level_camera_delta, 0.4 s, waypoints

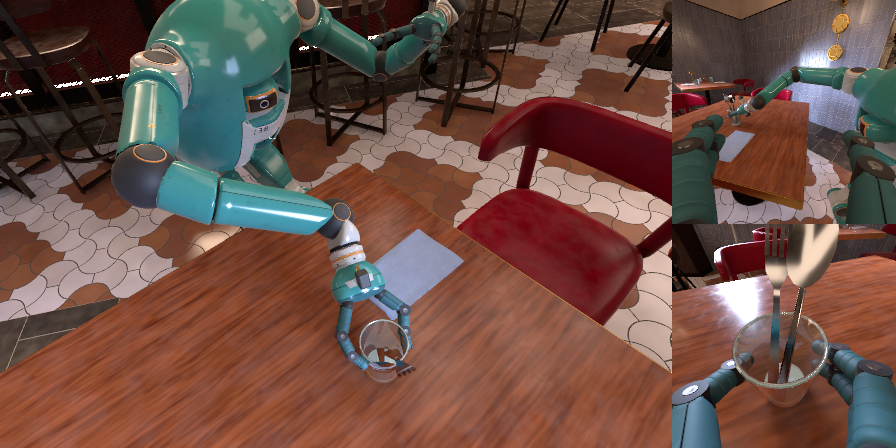R 35 591 258, 31 50 -81, -94 0 -35, 63, tips 0 -42 145, 12 38 147, -12 38 147. L 134 368 882, -61 7 -79, -79 1 61, 126, tips 0 75 145, 12 -74 147, -12 -74 147. Camera 659, -5 74 67, 100 7 0

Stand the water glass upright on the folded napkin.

R513462539500497499485t500517498i500485498m500485498 L500500500
